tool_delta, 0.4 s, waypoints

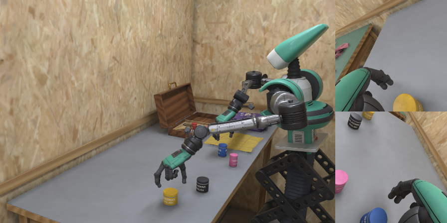R 301 583 1669, 0 100 0, -88 0 -48, 71, tips 15 4 124, 24 89 125, 6 89 125, -10 40 66, -21 39 59. L 29 599 1188, 1 100 0, 96 -1 26, 83, tips 15 2 125, 23 -96 125, 6 -96 125, -10 -40 66, -21 -40 60. Base. Camera 690, 1 26 96, 100 -2 0

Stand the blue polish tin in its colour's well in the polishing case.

R502502560500500500492t500504500i500496500m500496500r500500500l500500500 L500500500500500500499t500500500i500500500m500500501r500501499l500500500 B500500500
